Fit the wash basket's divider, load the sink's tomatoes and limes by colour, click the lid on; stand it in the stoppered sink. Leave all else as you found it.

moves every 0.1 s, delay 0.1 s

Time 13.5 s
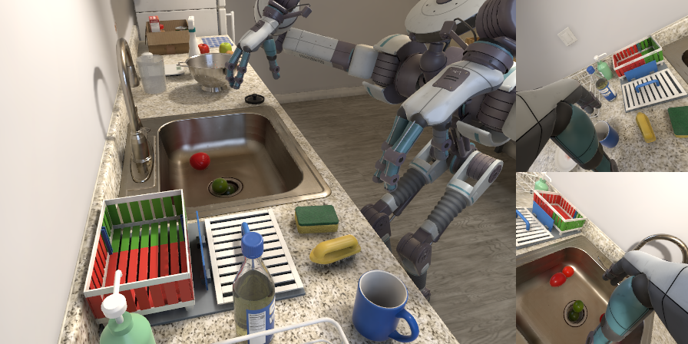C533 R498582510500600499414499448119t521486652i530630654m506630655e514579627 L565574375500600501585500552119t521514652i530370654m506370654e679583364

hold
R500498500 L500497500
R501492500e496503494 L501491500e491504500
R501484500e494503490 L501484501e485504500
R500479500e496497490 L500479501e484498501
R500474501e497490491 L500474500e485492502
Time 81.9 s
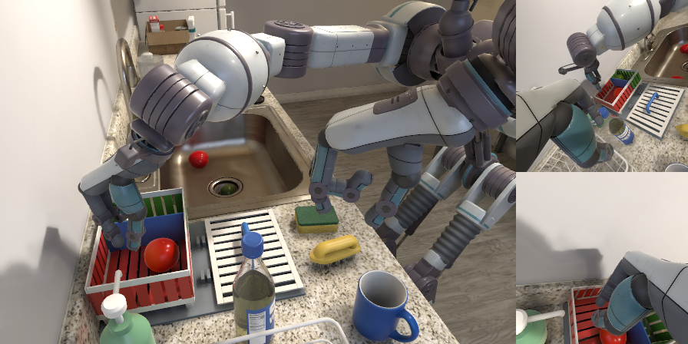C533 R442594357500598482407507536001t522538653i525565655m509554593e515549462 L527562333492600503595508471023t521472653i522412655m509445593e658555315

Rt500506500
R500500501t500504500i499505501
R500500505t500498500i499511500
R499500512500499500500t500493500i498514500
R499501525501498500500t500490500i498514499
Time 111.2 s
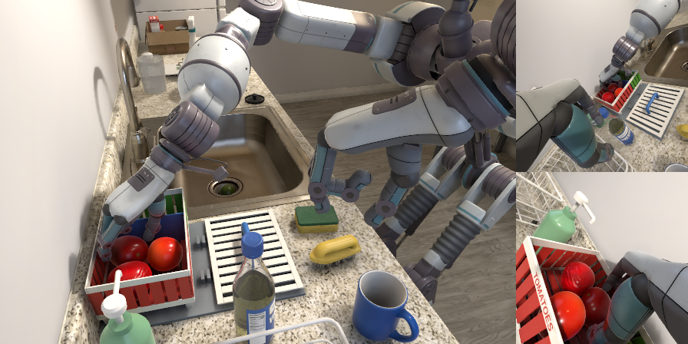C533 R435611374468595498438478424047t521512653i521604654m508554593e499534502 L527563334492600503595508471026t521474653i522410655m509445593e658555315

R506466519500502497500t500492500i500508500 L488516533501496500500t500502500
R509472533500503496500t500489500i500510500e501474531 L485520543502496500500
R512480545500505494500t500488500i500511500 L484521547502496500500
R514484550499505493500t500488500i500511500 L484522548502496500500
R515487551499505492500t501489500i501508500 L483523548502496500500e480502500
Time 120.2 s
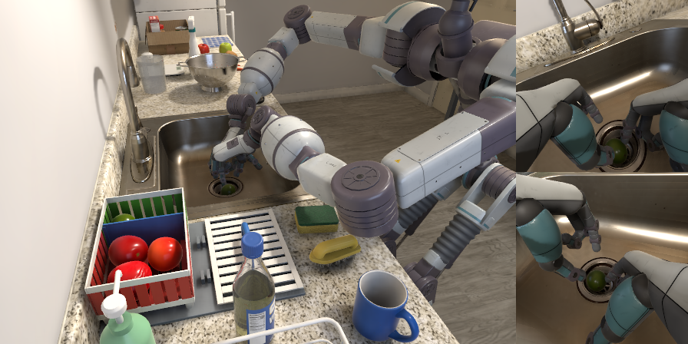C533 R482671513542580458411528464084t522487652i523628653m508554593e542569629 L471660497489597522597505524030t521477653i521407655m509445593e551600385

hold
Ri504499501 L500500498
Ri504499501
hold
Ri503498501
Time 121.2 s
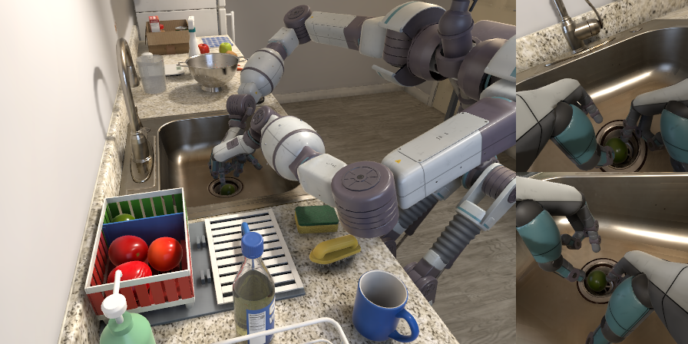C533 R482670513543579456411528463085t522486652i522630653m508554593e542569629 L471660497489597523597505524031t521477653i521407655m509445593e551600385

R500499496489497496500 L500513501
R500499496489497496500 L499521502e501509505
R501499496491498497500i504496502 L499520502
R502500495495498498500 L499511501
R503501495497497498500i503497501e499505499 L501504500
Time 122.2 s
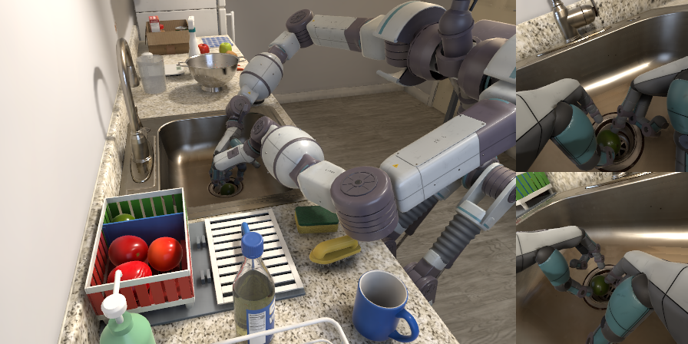C533 R480668513545568442412523458083t522487652i523625654m508554593e545574630 L471669498489597522597505524031t521478653i521407655m509445593e552605387

R505503493498497497500i502505499e501515499 L500502500
R505502493498497497500i502505499e501514499 L499502499
R505502494498497498500i503505499e502515499 L500503499
R504502495498497498500i503503499e504515500 L499502499
R503502497498498497500e504515500 L500503500
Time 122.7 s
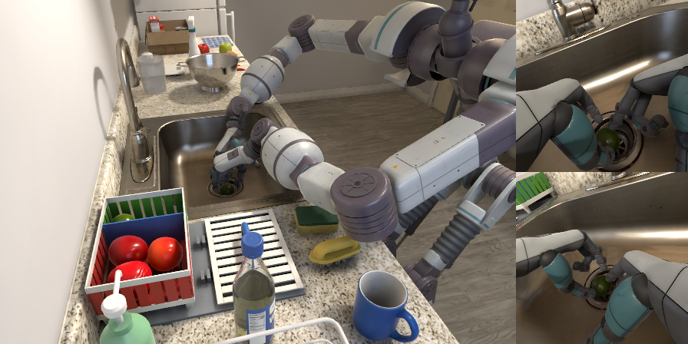C533 R481668512546566441413522457086t522486652i521631652m508554593e547579631 L471670498489597522597505524031t521478653i521407655m509445593e552606387

R503502496497498497500e505518500 L500505500
R503502496497497498500i503500500e505520499 L500507500
R504502497498497498500e506521499 L500508500
R504501497e506517500 L500508500
R504502497499498498500e502510499 L500509500
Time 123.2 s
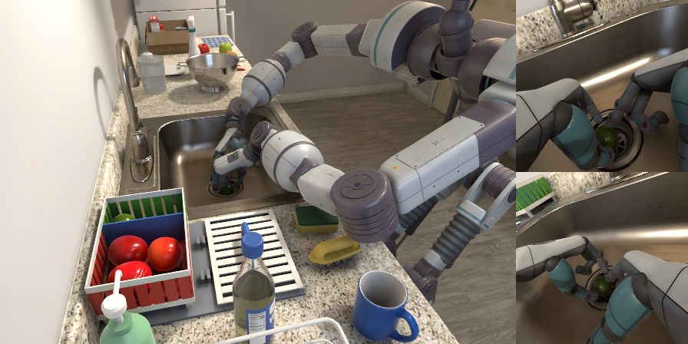C533 R480667512547563438413521456085t522486652i522629653m508554593e551586632 L471673498489597523597505524030t521477653i521407655m509445593e552607388

L501508499
Lt499503501
Ri502501500 Lt499502501i501504500
Li501506500
Li501506500
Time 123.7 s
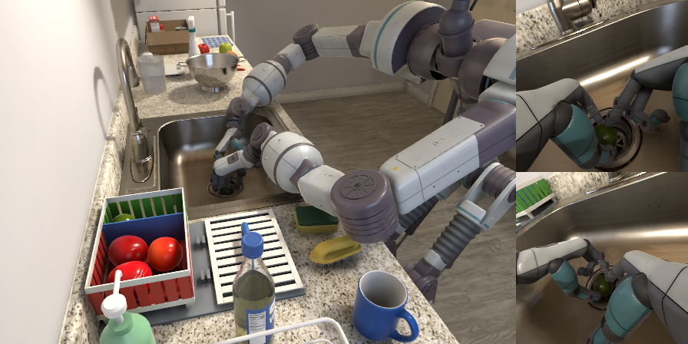C533 R481667512547562438413521456085t522486652i522630653m508554593e552587633 L471674498489597523597505524028t523475653i522407655m509445593e552608388

Li500506500
Ri501498501 Lt498497499i500504499
Lt499491499i501509498m500500496
Ri501497501 Lt499486498i502514497
Lt499486497
Lt499485497i502514497m500500496
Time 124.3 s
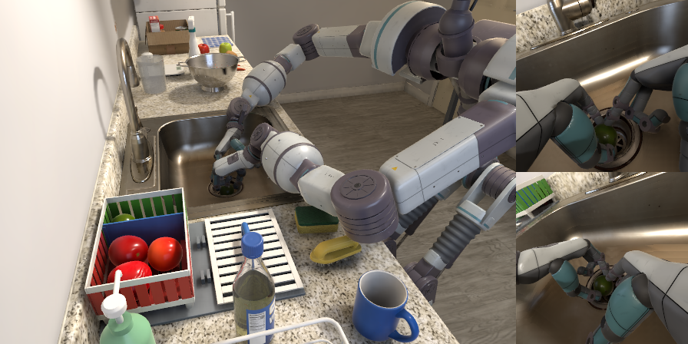C533 R481667512547562438413521456086t522486652i522632652m508554593e552587633 L471675498489597523597505524024t523474653i522413655m509445589e552608388

Ri501495502 L500504499m500500496
R502501497 L500502499m500500496
R501499501502498499500i501494502 L500501499m500500496
R500495505503498499500i501494502 L500500499
R499490509504498500500 L500497499m500500496
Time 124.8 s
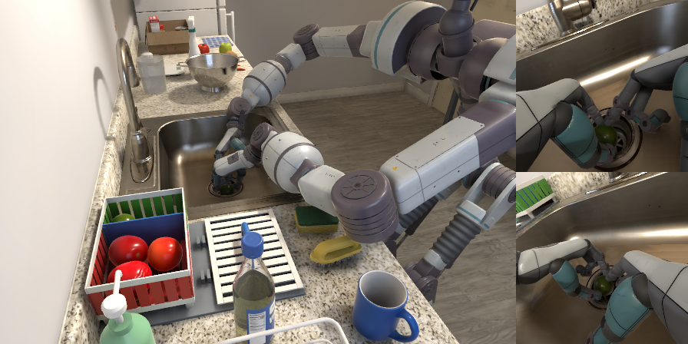C533 R481667512547563438413522456086t522486652i522631652m508554593e552587633 L471674498489597523597505524024t523474653i523414655m509445584e552608388

R498484512506498501500 L500494499
R497476516508499501500i499502500 L500490499t501485497m500500497
R497472519509499502500i499503499 L500486500m500499497e496490499
R499471521509499503500 L500480502e495486499
R498471522509500504500 L500478502
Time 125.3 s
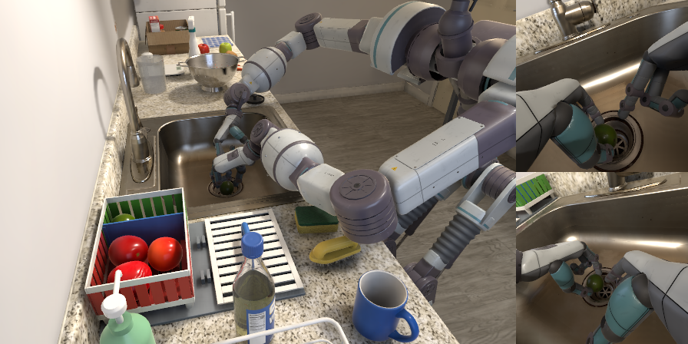C533 R480656521547572448413525457084t522486652i522628653m508554593e555572637 L471669498489597523597505524024t521474653i523413655m509445579e551604388

R495471524510500505500 L500483501
R492471525511499507500 L500485499
R489471527511498509500 L497471493e497482493
R488471528511498511500 L495457485500501499500e498473485
R488471529511498511500 L493456474499502499500t503485497i501512497e503471476
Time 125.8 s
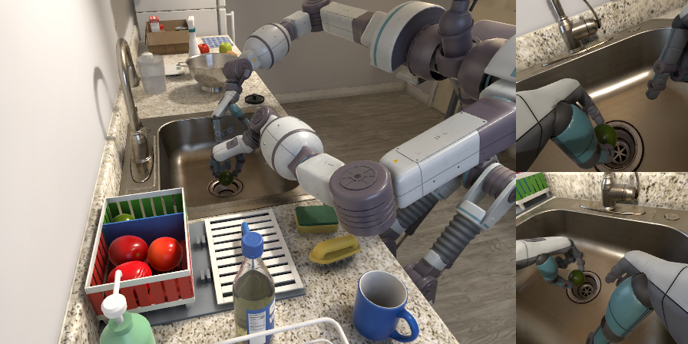C533 R476641536536586464410521461084t522486652i522627654m508554593e562555640 L470656497489597523597505524024t521474653i523413655m509444578e550596384

R488471529511499511500 L491462464499502499500e507474472
R487471528511499512500 L488464459500502499500e510475470
R488472528512498512500 L488465459500503499500e512476471
R488472529512498512500 L488464460499503499500e512477474
R488473529511499511500 L488464460499502499500e512477476
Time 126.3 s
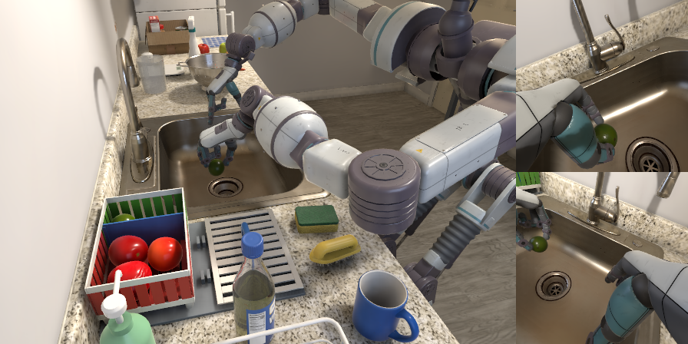C533 R469626552517597484408509462084t522486652i522627654m508554593e570540641 L465635477491597522598504519024t523473653i522413654m509444578e555583369

R489475527510499510500e514482501 L488465460500502499500e513477476
R490478523509499509500 L488465460500502499500e514477477
R493485515507499507500 L488465459499502499500e513479480
R496492509504499504500 L488465459499502499500e514480480
R498497504 L488466459500502499500e513481483
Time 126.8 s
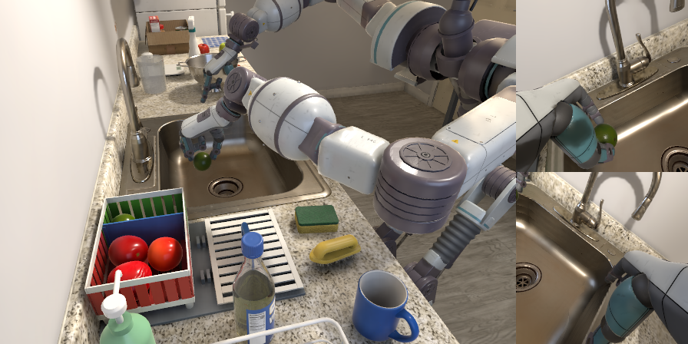C533 R463615565501600499408500461084t522486652i522627654m508554593e576532641 L458616455494598521599503515024t523473653i522413654m509444578e562571357

L487467458500502499500e513481484
L487470457499503499500
L487475454499503499500
L486478452
L485483450500502500500e511493489
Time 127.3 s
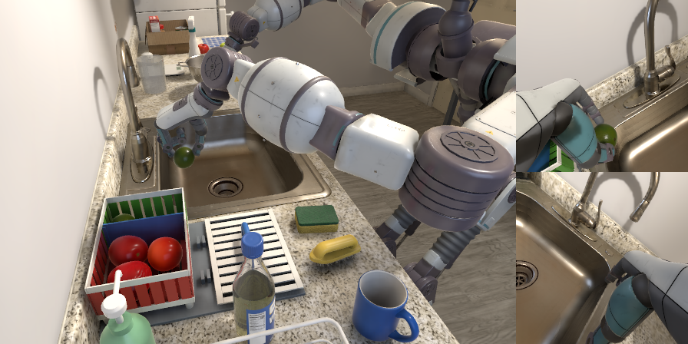C533 R463615566500600500408500461084t522486652i522627654m508554593e576532641 L452600432497598521599501511024t523473653i522413654m509444578e569564350

L485488449500503499500e511494490
L486492449499502499500e509497492
L487498453499502500500e506502494
L489501461e505502495
L492501472500501500500
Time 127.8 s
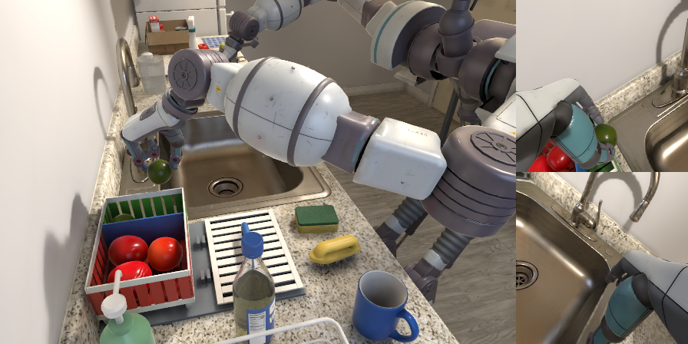C533 R463615566500600500408500461084t522486652i522627654m508554593e576532641 L444596406498598520600500506024t523473653i522413654m509444578e573563346

L495500484
L498500494
hold
L500500501499500500500
L500500500
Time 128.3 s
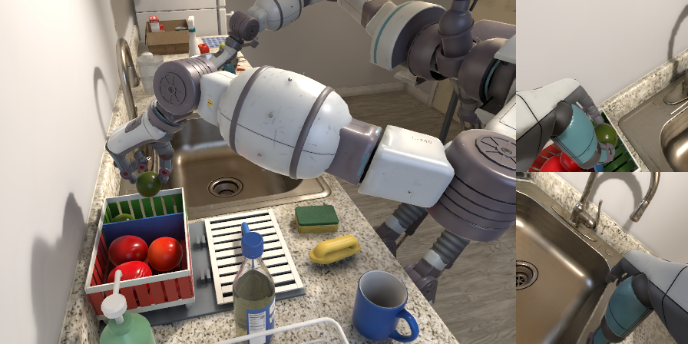C533 R463615566500600500408500461084t522486652i522627654m508554593e576532641 L442596400499598520600500505024t523473653i522413654m509444578e573563345

hold
hold
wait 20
L500501500498500500500
L500503501496500500500
L500506502493500501500
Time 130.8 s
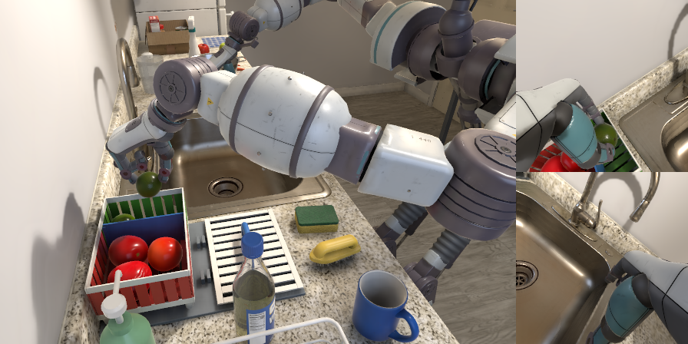C533 R463615565500600500408500461084t522486652i522627654m508554593e576532641 L442596399499598518600500505024t523473653i522413654m509444578e573562346

L500511502490500501500
L500519501491500501500
L500525501495500500500
L500532499498500500500e501511499
R500500499 L499534499e501513499
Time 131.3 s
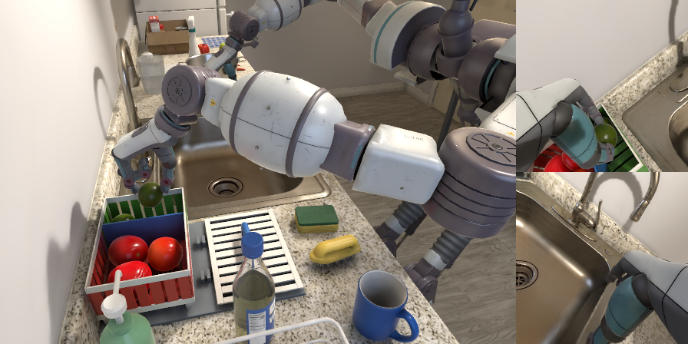C533 R463615566500600500408500461084t522486652i522627654m508554593e576532641 L442606400498600505600502505024t523473653i522413654m509444578e572565347

L500530500e501513499
L501524501
L500515500
L500511500t500489498i501510498
L500507500t500496500i500503500
